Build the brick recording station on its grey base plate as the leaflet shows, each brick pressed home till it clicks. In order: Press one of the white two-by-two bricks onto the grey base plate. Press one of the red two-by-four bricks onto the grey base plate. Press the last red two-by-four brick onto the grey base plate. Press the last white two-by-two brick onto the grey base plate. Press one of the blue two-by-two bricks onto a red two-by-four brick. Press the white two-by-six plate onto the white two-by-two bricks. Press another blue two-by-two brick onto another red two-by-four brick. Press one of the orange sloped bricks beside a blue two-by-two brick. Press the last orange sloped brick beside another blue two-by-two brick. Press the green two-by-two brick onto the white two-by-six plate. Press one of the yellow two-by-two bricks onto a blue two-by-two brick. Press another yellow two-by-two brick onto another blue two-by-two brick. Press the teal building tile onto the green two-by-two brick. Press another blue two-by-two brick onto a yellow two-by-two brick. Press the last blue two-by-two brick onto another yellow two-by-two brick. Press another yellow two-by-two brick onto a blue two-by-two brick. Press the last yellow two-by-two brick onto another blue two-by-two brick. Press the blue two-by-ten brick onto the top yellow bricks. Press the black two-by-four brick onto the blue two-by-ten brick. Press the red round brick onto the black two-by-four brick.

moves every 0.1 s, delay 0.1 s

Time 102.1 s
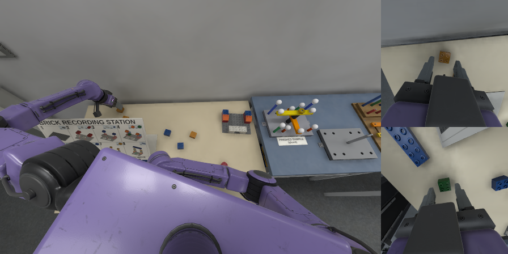C564 R475682274500600500516500599050e557631257 L395677367506597524597500476050e376582282 E520564

R500519500
R500512500
hold
hold
R501501500500500500460
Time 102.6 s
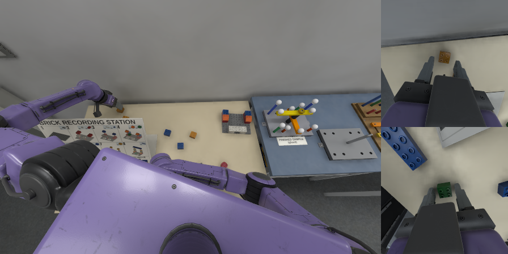C564 R475688274500600500516500599050e557632255 L395678367506597524597500476050e376582283 E520564

R501500500500500500460
R500500500500500500460
R500500500
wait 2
R501493500
R503485502500502500500
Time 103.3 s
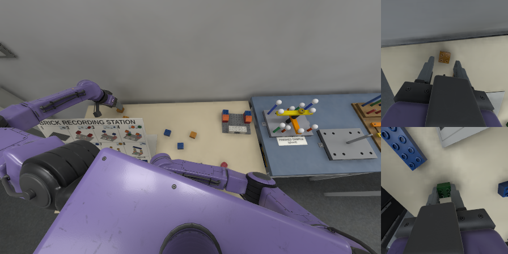C564 R475688274500600500516500599030e557632255 L395678367506597524597500476050e376582283 E520564

R513477508500506500500e511499502
R524474516500511500500e520499502
R538476525500518500500e531499501
R548481532500522500500e537497501
R555487536500526500500e541495499
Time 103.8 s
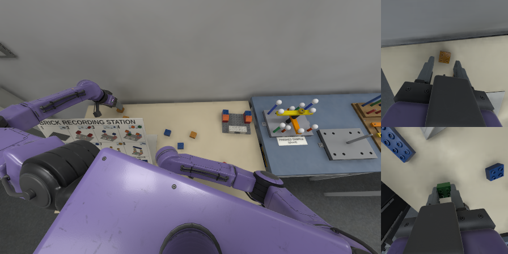C564 R483679279500600500529500596030e563631256 L395678367506597524597500476050e377582283 E520564

R558491538500527500500e541494497
R559493539500527499500e540493496
R559494539500527499500e537492496
R559495539500527499500e535491495
R558495539500528500500e532491495
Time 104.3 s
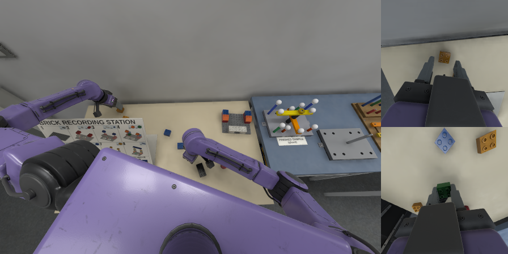C564 R506675294500600500562500579030e579629255 L395678367506597524597500476050e376582283 E520564

R559495539500528500500e530490495
R558495538500528500500e527489496
R559495538500527500500e525489497
R558495538501527500500e522489498
R559495539501527499500e519489500
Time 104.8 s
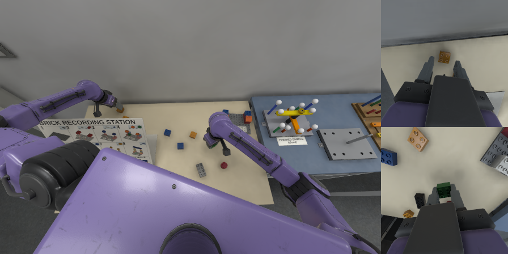C564 R530674310499600499587501550030e591625253 L395678367506597524597500476050e376582283 E520564

R558494539501528499500e516488502
R559495539500528500500e514488503
R558497538500527500500e511488505
R555501535500525500500e508490505
R549505532501522500500e504492506
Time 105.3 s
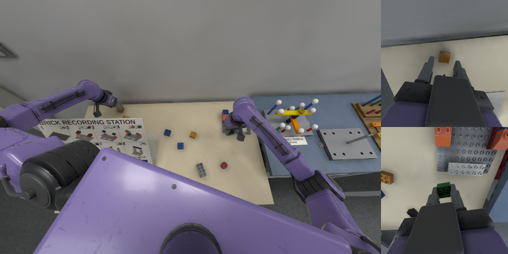C564 R553672325500600499599500513030e597620254 L395678367506597524597500476050e376582283 E520564

R536509524501517500500e501496505
R523512515501511499500e498499503
R512510508500506499500
R505506503
R502503501500501500500
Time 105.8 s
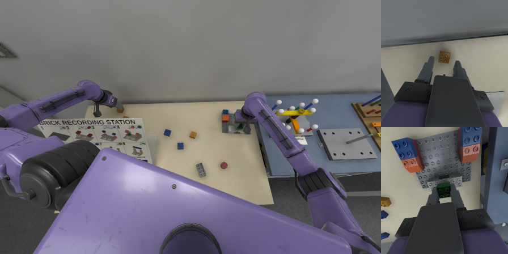C564 R565676333500600500600500494030e598619256 L395678367506597524597500476050e376582283 E520564

hold
hold
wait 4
R500503499
R500506499
R500507499
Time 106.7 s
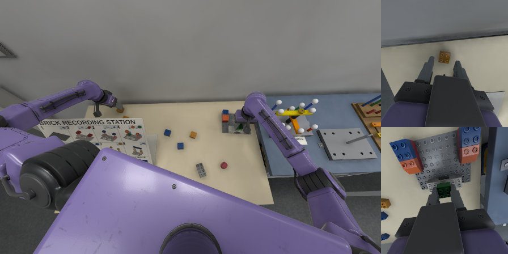C564 R565677333500600500600500493030e598619256 L395678367506597524597500476050e376582283 E520564

R500507500
R500507500
R500508500
R500510500
R500511499
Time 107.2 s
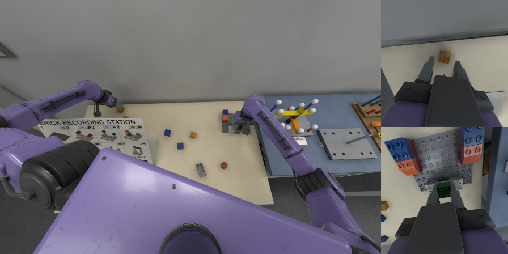C564 R565679333500600500600500493030e597619256 L395678367506597524597500476050e377582283 E520564

R500512499
hold
hold
hold
R500504499e498504497
R500500499500500500514
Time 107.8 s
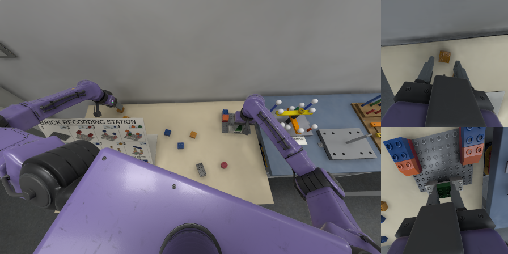C564 R566680334500600500600500494030e597619257 L395678367506597524597500476050e377582283 E520564

R500499499
hold
hold
hold
hold
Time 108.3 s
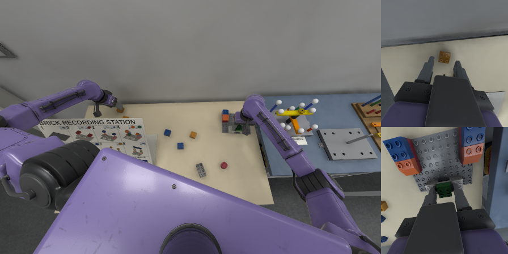C564 R565680333500600500600500493044e597620255 L395678367506597524597500476050e376582283 E520564

hold
R500493500 L502505501500501500500
R498486497500499500506 L500509502
R493480488500497500500e508498494 L499515503500500500500e512465538
R488479477500495500500e511500488 L500519505e521459550
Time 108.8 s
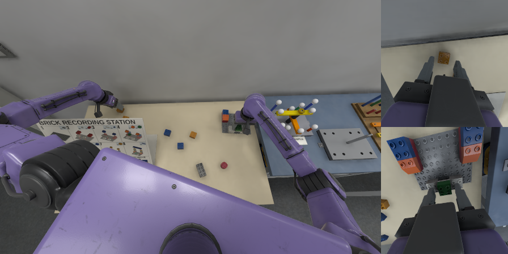C564 R565677333500600500600500494050e598619255 L395679367506597524597500476050e377581285 E520564

R481482464500492500500e513503481 L503521505
R475488452499489500500e515505476 L505520505
R470494444499487500500e514507473 L503514503
R467499439499486500500e512507472
R467501441499486500500e509507474 L500502501
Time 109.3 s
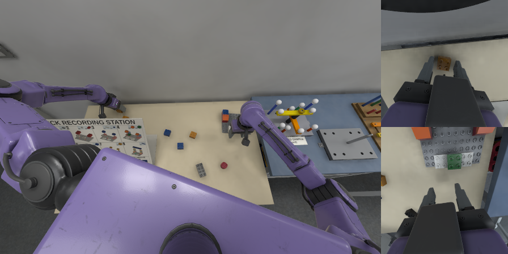C564 R556671317500600501600500507050e603620248 L395686369506597524597500476050e384570300 E520564

R470503445499487500500e506506476 L500500500500500500460
R475503454499489500500e504505481 L501500500500500500460
R481503465499491501500e502504486 L501500500500500500468
R488502478
R493501488 L500500500
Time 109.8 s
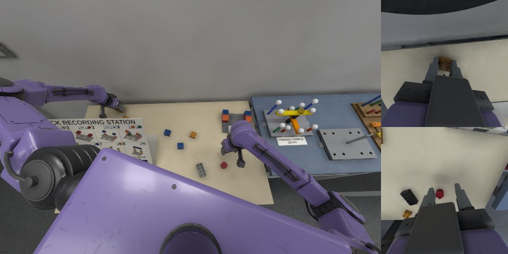C564 R546672298500600500597500523050e605622239 L395687369506597524597500476030e385570302 E520564

R497500495500499500500
hold
hold
hold
L501492500
L504483500
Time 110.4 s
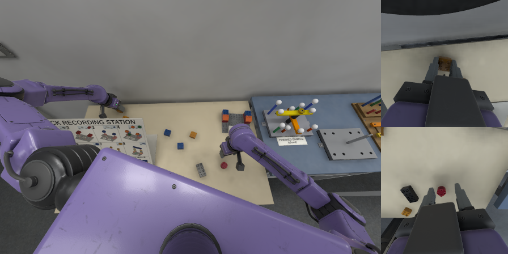C564 R545672296500600500597500524050e606623238 L395687369506597524597500476030e385570302 E520564

L519475499
L536472498500499500500e493494487
L553476497
L565481496500498500500
L572488495500498500500
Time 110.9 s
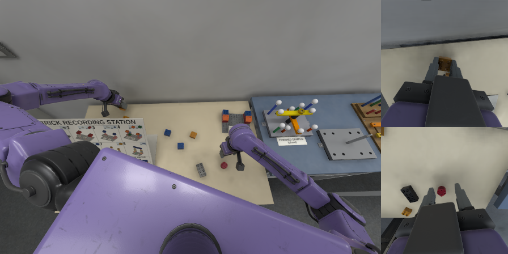C564 R545673296500600500597500524050e606623238 L405679369506597524597500477030e382569297 E520564

L575492495500497500500e533474538
L576494494e538479539
L576495493499497499500e541485538
L577495494e543489536
L577495494500497499500
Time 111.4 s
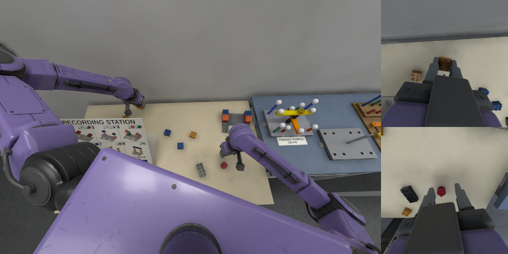C564 R545672296500600500597500524050e606623238 L433674367504597525598501480030e395558312 E520564

L577495494
L577495494500497500500
L576495494e554497526
L576495494500497499500e554499522
L576494494e554500518
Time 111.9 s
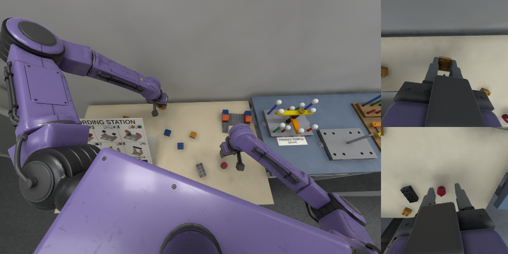C564 R545672296500600500597500524050e606623238 L464672365503597525599501484030e416555325 E520564

L576494495500497499500e557501515
R500500500 L576494495e559504512
L576495495500498500500e560506508
L576494494500498500500e558507504
L576494494500498500500e558511501
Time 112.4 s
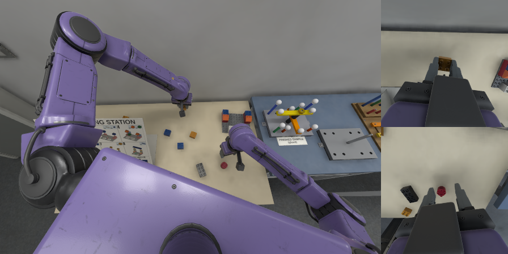C564 R545672296500600500597500524050e606623238 L494670363503597525599500487030e439556331 E520564

L576494494500497499500e557511497
L576495495e556515494
L576495495500498499500e556520491
L576496495500498499500e557524487
L572499495500498499500e554528484
